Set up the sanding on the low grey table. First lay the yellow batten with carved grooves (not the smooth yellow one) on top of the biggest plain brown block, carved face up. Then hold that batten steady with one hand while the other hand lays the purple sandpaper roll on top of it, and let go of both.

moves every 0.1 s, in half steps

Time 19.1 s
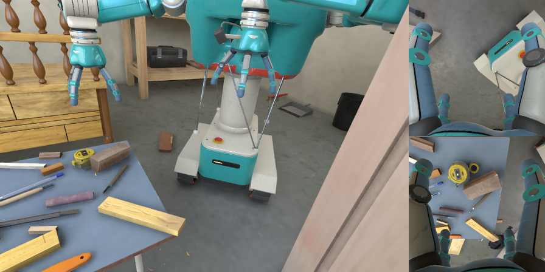C528 R426553394500600501597501476126t500427623i572500623m500572623r428500623e395505459 L525535382500600500403500524126t500573623i573500623m500427623r427500623e593489358

R500498500t500501500i499500500m500499500r501500500 L500498500t500499500i499500500m500501500r501500500
R509504491500496500500t500509500i491500500m500491500r509500500 L502500501496506504500t500491500i491500500m500509500r509500500
R521512475500490500500t500512500i488500500m500488500r512500500 L506504501489518513500t500488500i488500500m500512500r512500500
R531522460500484500500t500511500i489500500m500489500r511500500 L506510501483528521500t500489500i489500500m500511500r511500500
R540530446500480500500t500508499i490500499m500490499r510500499 L506514501480534526500t500492500i489500500m500511500r511500500
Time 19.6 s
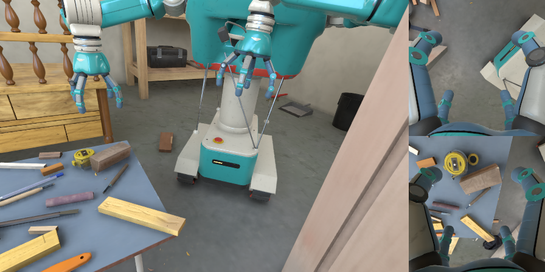C528 R430556389500600501599500483109t500439623i561500624m500561624r439500624e398509453 L525536382491599494407494535110t500562623i562500623m500438623r438500623e597490358

R545534440497478501500t500506500i490500500m500490500r510500500 L502520501480538528500t500494500i489500500m500511500r511500500
R548534439497476501500t500505500i489500500m500489500r511500500 L495526502477540529500t500495500i489500500m500511500r511500500
R548534439498476499500t500506500i489500500m500489500r511500500 L486530502477540529500t500495500i489500500m500511500r511500500
R549534437498476499500t500507500i496500500m500496500r504500500 L480534504477540529500t500494500i489500500m500511500r511500500
R549536437500476500500t500508500i496500500m500496500r504500500 L472538506477540529500t500492500i489500500m500511500r511500500
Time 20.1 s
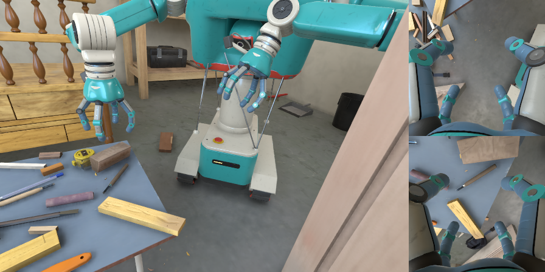C528 R443567372500600501600500505086t500448623i547500623m500547623r453500623e409519435 L522544382460590483430482569086t500553624i546500624m500454624r454500624e608498359

R546536438499476502500t500502500i499500500m500499500r501500500 L463542506477540529500t500492500i489500500m500511500r511500500
R546534438497476501500t500504500i485500498m500485498r515500498 L454550506477540529500t500491500i495500500m500505500r505500500
R547534436498476499500t500501500i498500500m500498500r502500500 L446554509479538530500t500492500i495500500m500505500r505500500
R549534437498476499500t500504500 L439558510479538530500t500493500i499500500m500501500r501500500
R548534439497476501500 L432564511477540529500t500492499i485500497m500515497r515500497e482556522
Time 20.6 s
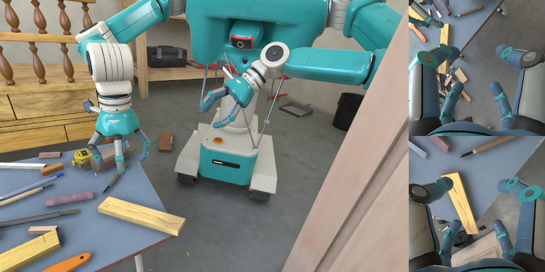C528 R456577354500600501596500528075t500453623i542500623m500542623r458500623e424522419 L508558384431571486466485593064t500541624i537500624m500463624r463500624e611512363

R546534438497478501500 L426566515478538527500t500496500i499500500m500501500r501500500e474566530
R546534438498478499500 L421566515480534526500t500492498i490500497m500510497r510500497e472582544
R544532444498478499500 L426560510482530522500t500499500i505500501m500495501r495500501e469580549
R537526452497482501500 L436552508487524518500e464564545
R524516470499488502500 L456534507492516512500i506500501m500494501r494500501e473540531
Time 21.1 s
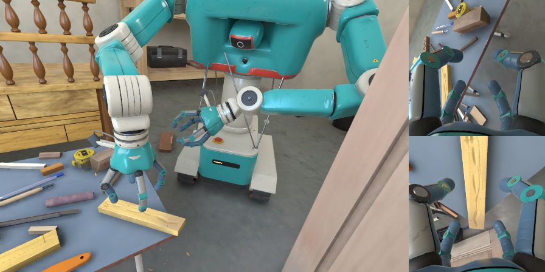C528 R469588338500600500588500548076t500455623i545500623m500545623r455500623e443522406 L486576388415552500499499600055t500535623i533500623m500467623r467500623e602531374

R509504487 L480512504e488516514
Le498504504
hold
hold
hold
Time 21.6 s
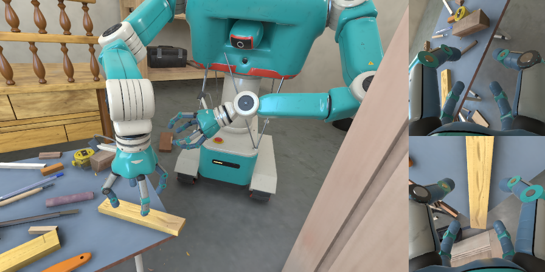C528 R469588337500600500587500549076t500455623i545500623m500545623r455500623e446521404 L485577388414551501501500600057t500535623i535500623m500465623r465500623e601533376

L500496500
R499494502 L500494500
hold
L500496500499500502500
hold
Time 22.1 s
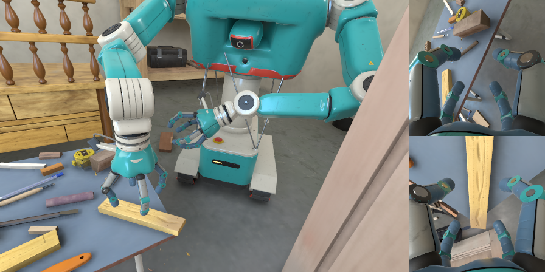C528 R469588337500600500587500549076t500455623i545500623m500545623r455500623e445521404 L485577388414550501501500600057t500535623i535500623m500465623r465500623e601533376

hold
R502514501
R501534503
R501548503
R501550503
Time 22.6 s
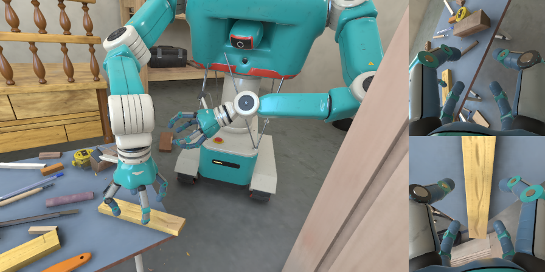C528 R469596337500600500587500549076t500455623i545500623m500545623r455500623e448523404 L485577388414550501501500600057t500535623i535500623m500465623r465500623e601533376

R501542503
R501528503
R500512500
hold
hold
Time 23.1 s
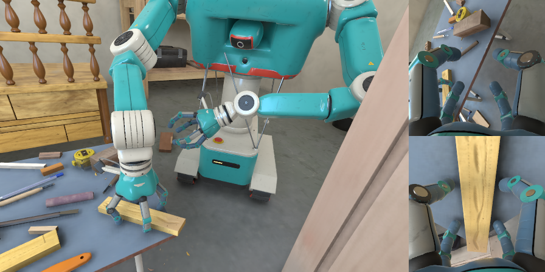C528 R469602338500600500587500549076t500455623i545500623m500545623r455500623e453525404 L485577388414550501501500600057t500535623i535500623m500465623r465500623e601533376

hold
Rt500505500i495500500m500495500r505500500
hold
Rt500505500i495500500m500495500r505500500
Rt500505500i495500500m500495500r505500500
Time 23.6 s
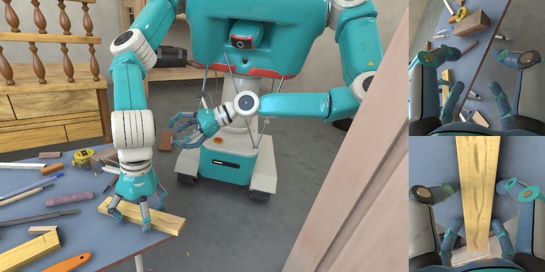C528 R469602338500600500587500549067t500460623i540500623m500540623r460500623e453525404 L485577388414550501501500600057t500535623i535500623m500465623r465500623e601533376

Rt500505500i495500500m500495500r505500500
Rt500505500i495500500m500495500r505500500
Rt500505500i494500500m500494500r506500500
Rt500506500i494500500m500494500r506500500
Rt500506500i494500500m500494500r506500500
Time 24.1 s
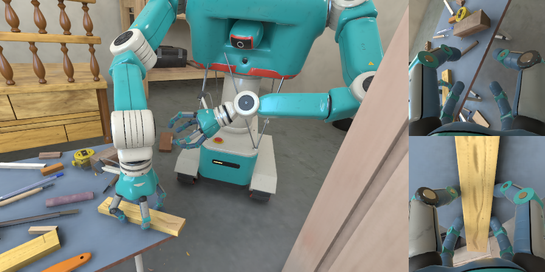C528 R469602338500600500587500549054t500467624i534500624m500534624r466500624e453525404 L485577388414550501501500600057t500535623i535500623m500465623r465500623e601533376

Rt500502499i497500499m500498499r502500499
Rt500509497i486500496m500486496r513500496
Rt500517493i475500490m500475490r524500490
Rt500522491i469500486m500469486r530500486
Rm500471487r529500487
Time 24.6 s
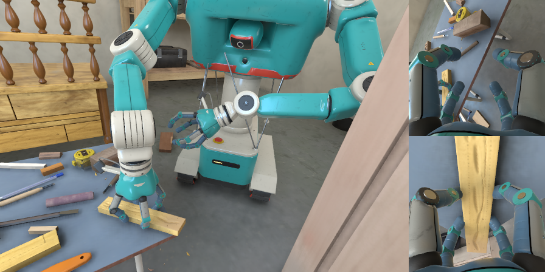C528 R469602338500600500587500549049t500469623i531500623m500531623r469500622e453525404 L485577388414550501501500600057t500535623i535500623m500465623r465500623e601533376

R502486501t500520492i471500487
R501466503
R497442505
R492422512500498500500
R481424529500494500500
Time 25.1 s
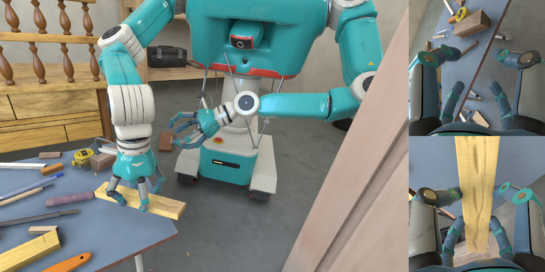C528 R468589339500600499586501550048t500469622i531500623m500531623r469500622e445522405 L485577388414550501501500600057t500535623i535500623m500465623r465500623e601533376

R464444554500490500500
R450468574501486498500
R447486581501484498500
R447496581500484500500
R445498580500484500500
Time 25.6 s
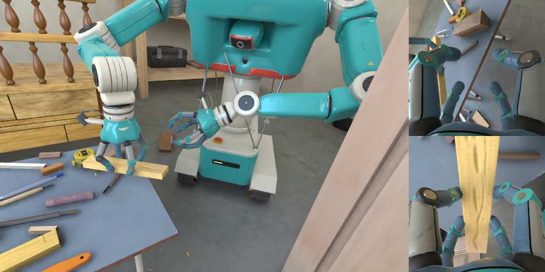C528 R456584357500600499580501560048t500469622i531500623m500531623r469500622e422523421 L485577388414550501501500600057t500535623i535500623m500465623r465500623e601533376

R444498582502484501500
R444498582503486499500
R447498581501486498500
R446498578500484500500
R453502568500486500500
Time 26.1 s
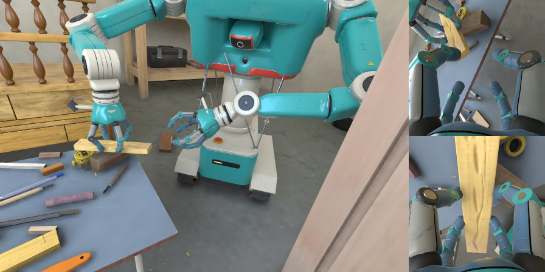C528 R439584381500600499569500572048t500469622i531500623m500531623r469500622e405518441 L485577388414550501501500600057t500535623i535500623m500465623r465500623e601533376

R466510550500490500500
R480512530
R492506512
hold
hold
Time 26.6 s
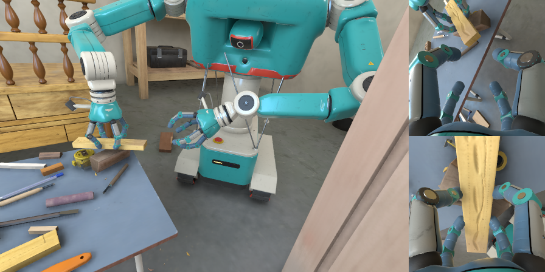C528 R435586386500600499567500574048t500469622i531500623m500531623r469500622e401516448 L485577388414550501501500600057t500535623i535500623m500465623r465500623e601533376

hold
R497508501
R496518500
R496520500
R497514501
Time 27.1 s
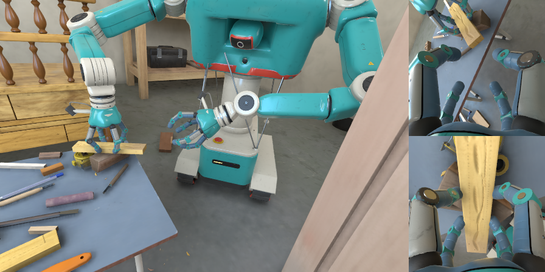C528 R434590386500600500567500574048t500469622i531500623m500531623r469500622e402517448 L485577388414550501501500600057t500535623i535500623m500465623r465500623e601533376

R499506502
R500500500
hold
hold
Rt500510497i485500495m500485495r515500496
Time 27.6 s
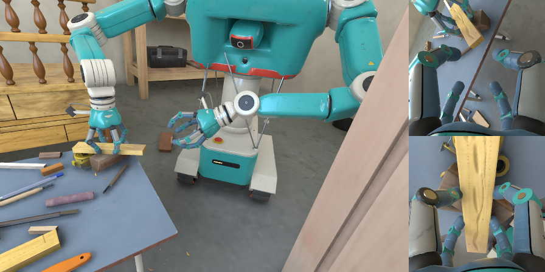C528 R434590386500600500567500574048t500469622i531500623m500531622r469500622e402518448 L485577388414550501501500600057t500535623i535500623m500465623r465500623e601533376

Rt500500501i499500500m500499500r501500500
Rt500498500i501500500m500501500r499500500
Rt500497500i502500500m500502500r498500500
Rt500497499i503500500m500503500r497500500
Rt500494500i506500500m500506500r493500500
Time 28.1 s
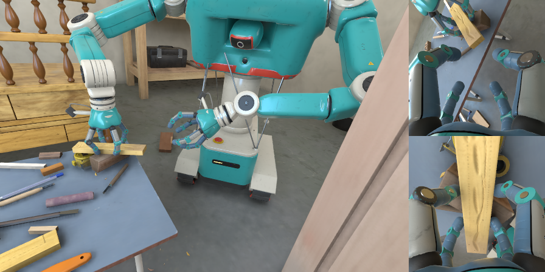C528 R434591386500600500567500574056t500465623i535500623m500535623r466500623e402518448 L485577388414550501501500600057t500535623i535500623m500465623r465500623e601533376

Rt500493500i507500500m500507500r493500500
Rt500495500i505500500
Rt500498500m500503500
Rr499500500
R500484500 L496500500
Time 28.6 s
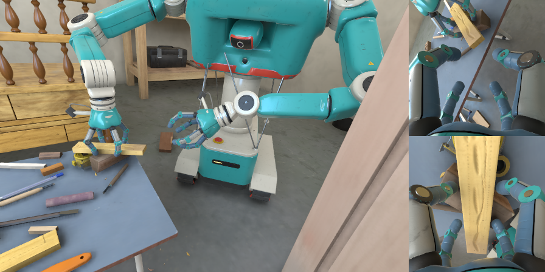C528 R434591386500600500567500574067t500460623i540500623m500540623r460500623e402518448 L485577388414550501501500600057t500535623i535500623m500465623r465500623e601533376

R500460500 L489506499
R495450482500496500500 L482512500500498500500e483516516
R488458452500488500500 L477516502e480526526
R483474427500482500500 L472520502500496500500e478530531
R480486414500480500500 L469522500e472530533
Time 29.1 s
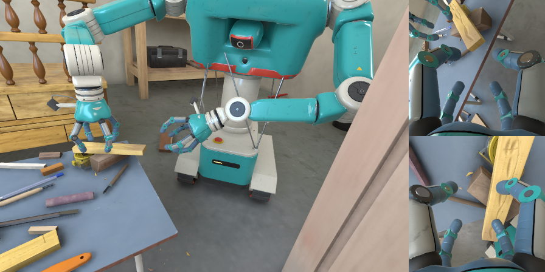C528 R431582374500600500559500581067t500460623i540500623m500540623r460500623e403514442 L478581388414550499499500600057t500535623i535500623m500465623r465500623e596538380

R480494410500480500500 L469522500500496500500e470526534
R479496407499480502500 L469520500500496500500e470524534
R480502410499480502500 L473518500e473520531
R481512412499482502500 L478516500500496500500
R483526431497486501500 L482512500
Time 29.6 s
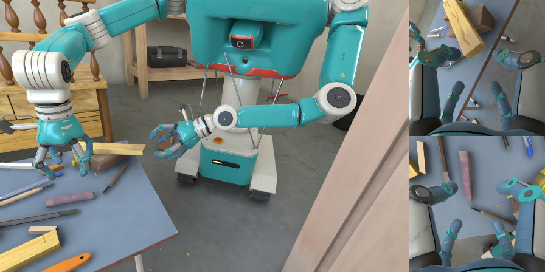C528 R426584350500600500544499590067t500460623i540500623m500540623r460500623e416515421 L471587388414550496495500600057t500535623i535500623m500465623r465500623e589544389

R489540463497492501500 L485508499e483508516
R495538487499496502500 L490504502
R500516496
R498500499 L500498500
L500498500
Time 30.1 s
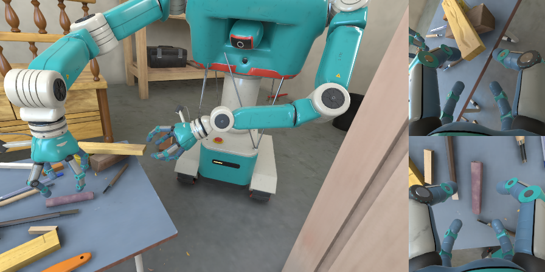C528 R425590346500600500541500591067t500460623i540500623m500540623r460500623e423517416 L469589388414550496495500600057t500535623i535500623m500465623r465500623e586545391

hold
R502512501t500508500i492500500m500492500r508500500 L485500504
R501538498t500502500i496500500m500496500r504500500 L459508506500498500500
R501554498t500509498i486500497m500486497r514500497 L444510506
R500548500t500504500i495500500m500495500r505500500 L444504501
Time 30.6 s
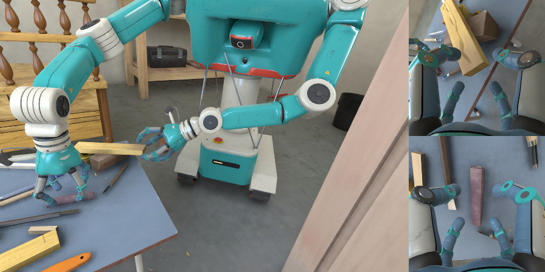C528 R425599346500600500541500591053t500466622i532500622m500532622r468500622e427520414 L460591388414550495494500600057t500535623i535500623m500465623r465500623e578543394

R500530500i496500501m500496501r504500501 L462498499
R500512500t500503502i499500502m500499502r501500502 L485496499
Rt500505499i492500498m500492498r508500498
Rt500514496i479500493m500480493r520500493
Rt500501500i501500500m500501500r499500500
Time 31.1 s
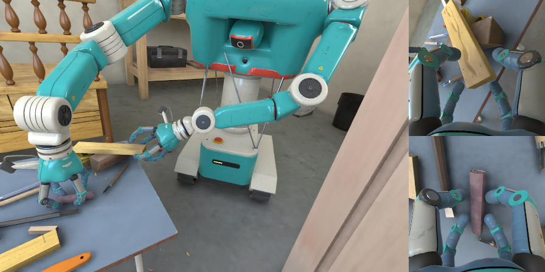C528 R425602346500600500541500591030t500476621i520500620m500520620r480500620e430522413 L457591388414550495494500600057t500535623i535500623m500465623r465500623e572541394

Rt500505501i497500502m500497502r503500502 Lt500492500i492500500m500508500r508500500
Rt500507502i496500503m500496503r504500503 Lt500488500i488500500m500512500r512500500
Rt500510501m500492501 Lt500488500i488500500m500512500r512500500
Rt500503499i495500498m500495498r505500498 Lt500498499i497500499m500503499r503500499
Rt500502500i497500500m500497500r502500500 Lt500495498i492500497m500508497r508500497
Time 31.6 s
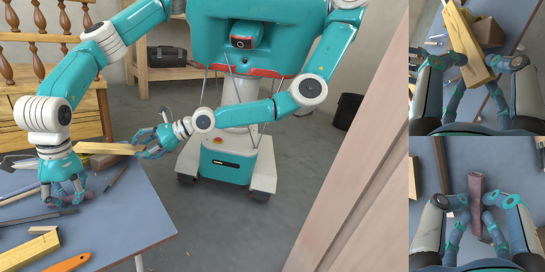C528 R425602346500600500541500591024t500481623i518500623m500519623r481500623e430522413 L457591388414550495494500600037t500525623i525500623m500475623r475500623e572541394

Rt500504499i496500499m500496499r504500499 Lt500499500i499500500m500501500r501500500
Rt500508498i491500497m500491497r509500497 Lt500495499i494500499m500506499r506500499
Rt500511495i486500493m500486493r514500493 Lt500493498i492500498m500510497r508500498
Ri485500493m500486493r514500493 Lt500491497i489500496m500513495r511500496
Rt500510495
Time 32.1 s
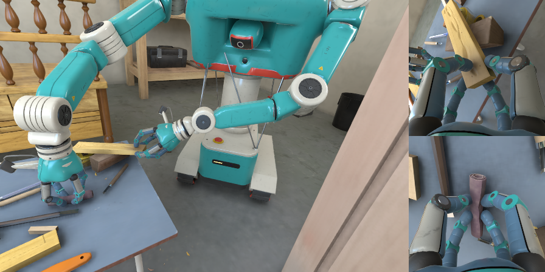C528 R425602346500600500541500591019t500484623i515500622m500516622r484500622e430522413 L457591388414550495494500600032t500522623i515500620m500477622r483500620e572541394

R499484502 Lt500491497i494500498m500513495
R499462502m500488495 Li497500499
R500434504 L499496502
R505410509500502500500
R509410531500508500500
